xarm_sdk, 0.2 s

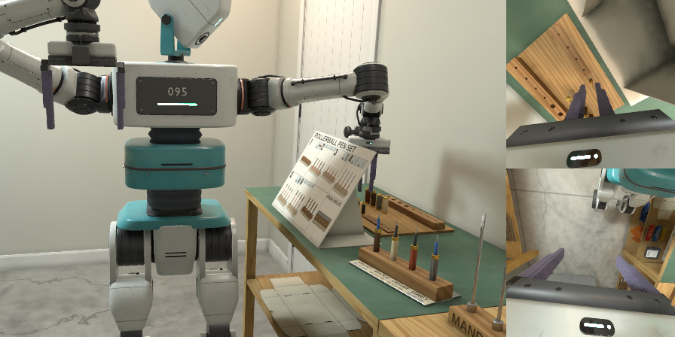R 349 -200 351, 0 0 -100, 0 100 0, 128. L -22 614 101, 1 0 -100, -37 -93 0, 24. Base. Camera 1437 -65 486, -96 20 -21, 20 98 3
right.set_servo_cartesian([349.5, -199.9, 350.8, 179.9, 0.0, 180.0])
right.set_gripper_position(850)
left.set_servo_cartesian([-22.0, 614.1, 100.5, -179.7, -0.2, -21.8])
left.set_gripper_position(156)
base.move(0.0, 0.0, 0.0)

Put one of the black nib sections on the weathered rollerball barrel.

right.set_servo_cartesian([349.7, -200.0, 350.6, 180.0, 0.0, 180.0])
left.set_servo_cartesian([-23.3, 613.7, 91.5, -179.8, 0.1, -21.8])
base.move(0.3, 0.0, 0.0)
